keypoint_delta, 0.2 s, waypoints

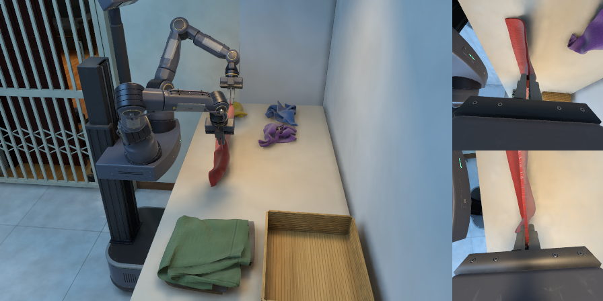R -29 768 1332, 4 93 37, 99 0 -11, 3. L 11 769 1721, -6 82 -57, 99 0 -11, 4. Base. Camera 973, -1 52 85, 100 1 0

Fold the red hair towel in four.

R535529496506500499497499500 L535528496497501501506501500
